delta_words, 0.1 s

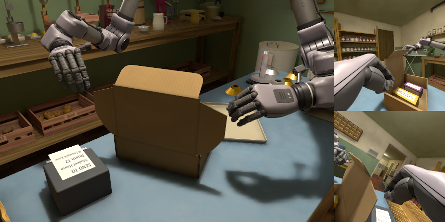R -208 245 611, 42 73 -54, 26 -66 -70, 0, tips 15 41 124, 21 52 125, 5 50 125, -11 51 122, -29 52 110. L 165 291 563, -65 66 37, 75 48 45, 0, tips 15 -44 123, 21 -51 125, 5 -49 125, -11 -51 121, -29 -52 109. Base. Camera 471, 0 46 89, 100 0 0

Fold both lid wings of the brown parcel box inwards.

R left 9 down 15 away 6 tipaway 9 cw 5 tipright 12t501503499i500498499m500499499r500500500l500500500 L right 7 up 1 near 27 tipaway 8 ccw 10 tipright 2t501496499i500505499m500501500r500500500l500500500 B500500500
